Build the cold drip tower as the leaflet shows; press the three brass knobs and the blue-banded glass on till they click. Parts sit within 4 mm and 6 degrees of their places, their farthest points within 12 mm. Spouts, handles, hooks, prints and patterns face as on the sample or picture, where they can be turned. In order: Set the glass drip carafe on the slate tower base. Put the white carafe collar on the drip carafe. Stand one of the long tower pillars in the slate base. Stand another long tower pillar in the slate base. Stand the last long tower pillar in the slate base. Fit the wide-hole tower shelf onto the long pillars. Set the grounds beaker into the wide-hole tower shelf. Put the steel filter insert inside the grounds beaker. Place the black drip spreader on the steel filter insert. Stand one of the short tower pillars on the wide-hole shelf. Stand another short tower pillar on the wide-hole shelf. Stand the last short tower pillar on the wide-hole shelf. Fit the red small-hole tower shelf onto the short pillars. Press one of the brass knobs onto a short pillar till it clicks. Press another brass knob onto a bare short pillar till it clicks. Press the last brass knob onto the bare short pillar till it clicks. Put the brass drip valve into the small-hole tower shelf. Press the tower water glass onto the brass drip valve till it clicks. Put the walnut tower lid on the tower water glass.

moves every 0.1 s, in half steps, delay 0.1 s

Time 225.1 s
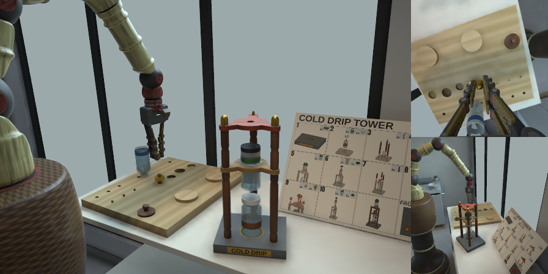C517 R457601552500600500422500438017e413452496

R566434443498504500500
R568434444500506500500
R568436444500506500500
R570436444498506500500
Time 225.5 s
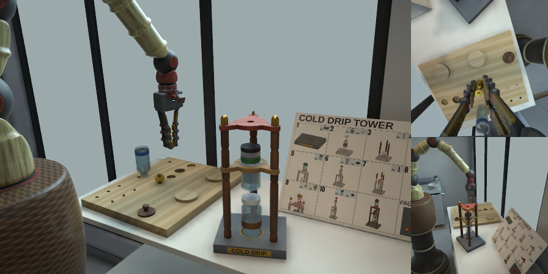C517 R471587540499600501419500441017e416446485

R571438442498506500500
R571438442498506500500
R571440442
R571440442499504498500
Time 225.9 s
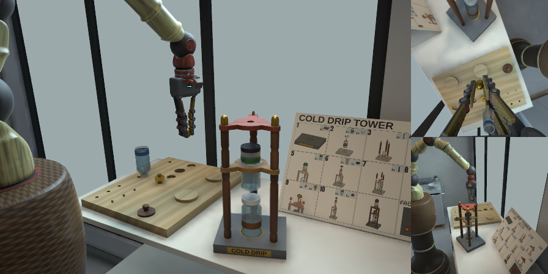C517 R486574528499600500417499444017e418442478

R571442442499506498500
R571442442500506500500
R571444442500506500500
R573444443499506498500
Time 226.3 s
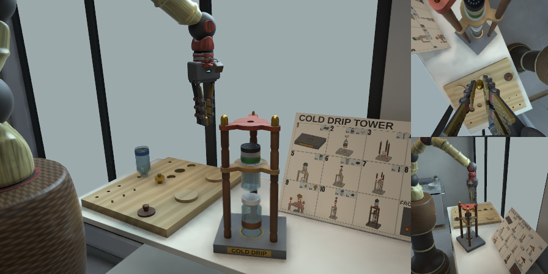C517 R502562515499600500415499448017e422441471

R573446443498506500500
R571446442498506500500
R570452444
R567456448500504498500
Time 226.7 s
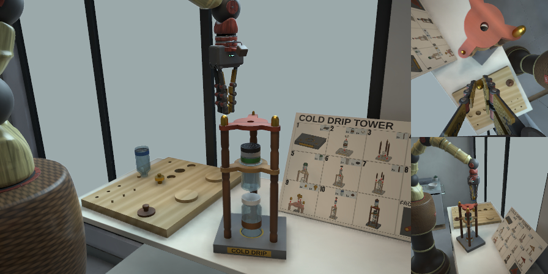C517 R519551503499600500413499451017e429442467

R556468453500506498500
R543480463
R528490476
R518496486499502498500
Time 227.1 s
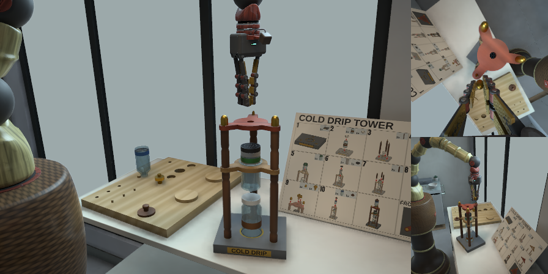C517 R531545493499600500411499454017e435445464

R506500493
R498500500
R496498501
hold
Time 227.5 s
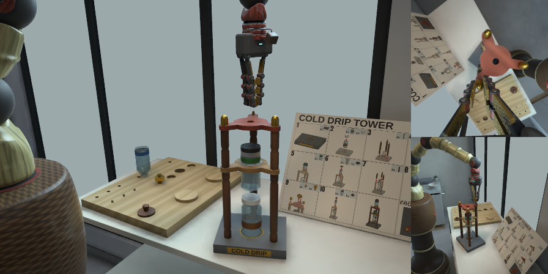C517 R533546492500600500411500455017e436445464

hold
hold
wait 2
R493496503
hold
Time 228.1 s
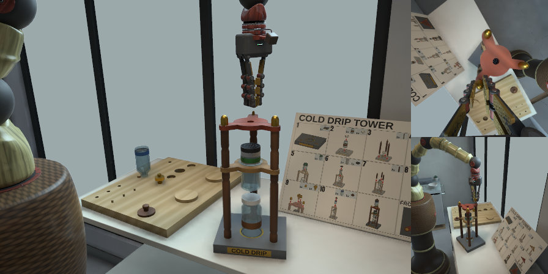C517 R533546492500600500411500455017e435445464

hold
hold
R496504501
R496510501
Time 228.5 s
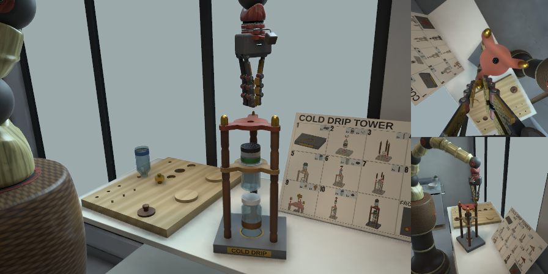C517 R532547492500600500411500455017e436445464

R496514501
R496514501
R494514499
R494512499
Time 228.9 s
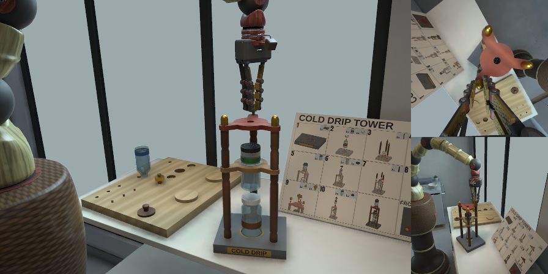C517 R532551492500600500411500454017e436446464

R496512499
R496512499
R496514499
R496520499
